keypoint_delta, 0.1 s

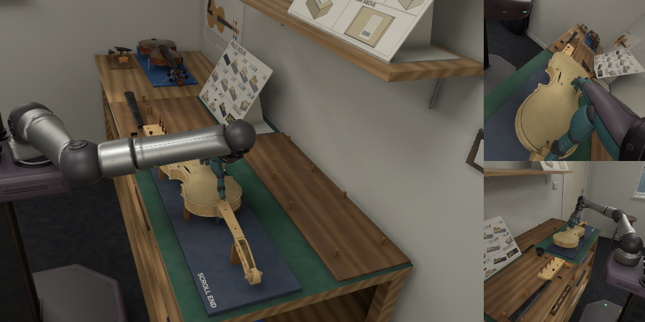R -29 653 961, -1 100 4, -38 -4 92, 96, tips 16 -33 110, 20 130 107, 4 127 111, -12 131 104, -31 125 83. Base. Camera 775, 4 52 86, 100 -8 0

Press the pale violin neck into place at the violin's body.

R501479497499501500499500500t499497497i500500500m500503498r500500500l500500501 B500500500
